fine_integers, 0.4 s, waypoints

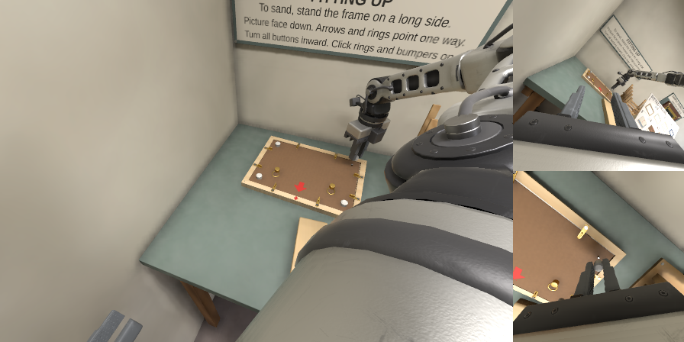R 230 -655 64, 0 0 -100, -34 -94 0, 17. L 283 18 151, 35 -93 0, -78 -30 55, 49. Base. Head -47 46. Camera 95 -59 539, 47 -51 -72, -73 -68 0
22965,-65532,6418,-30928,5419,18,1660,28312,1832,15112,15913,-5156,10467,4862,0,0,0,-8255,8012

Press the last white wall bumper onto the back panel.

23036,-65458,5928,-30949,5373,-24,0,28315,1833,15119,15912,-5153,10467,4862,6,-3,-1,-8251,8012
